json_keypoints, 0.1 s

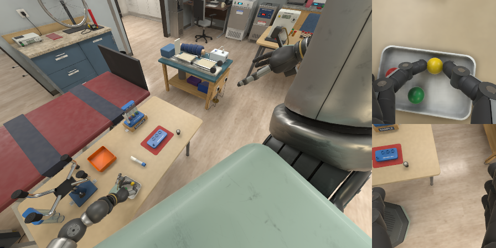R 365 -495 1317, 66 15 -73, 30 -95 7, 126, tips 0 -75 145, 23 74 147, 0 74 147, -23 74 147. L 406 154 803, 41 -42 -81, -79 -60 -9, 18, tips 0 20 144, 23 -88 141, 0 -16 145, -23 -88 141. Base. Head -32 53. Camera 115 -39 1592, 51 -31 -80, -52 -85 0
{"right": {"points": [285.6, -513.6, 1404.8, 343.5, -425.4, 1312.0, 386.9, -564.6, 1321.9], "thumb": [0.0, -75.3, 145.1], "index": [23.0, 73.6, 146.7], "middle": [0.0, 73.6, 146.7], "ring": [-23.0, 73.6, 146.7]}, "left": {"points": [356.6, 204.6, 900.1, 390.3, 142.6, 801.2, 420.8, 165.6, 804.5], "thumb": [0.0, 19.9, 143.8], "index": [23.0, -87.7, 140.5], "middle": [0.0, -16.1, 145.4], "ring": [-23.0, -87.7, 140.5]}, "base": [0.0, 0.0, 0.000], "head": [-0.552, 0.933]}

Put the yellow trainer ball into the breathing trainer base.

{"right": {"points": [285.9, -513.4, 1404.9, 343.7, -425.3, 1311.9, 387.0, -564.5, 1321.8]}, "left": {"points": [356.8, 204.6, 899.6, 396.4, 147.2, 801.3, 415.0, 161.3, 803.4], "thumb": [0.0, 16.7, 142.9], "index": [23.0, -88.2, 140.3], "middle": [0.0, -12.1, 144.3], "ring": [-23.0, -88.2, 140.2]}, "base": [0.0, -0.1, 0.000]}
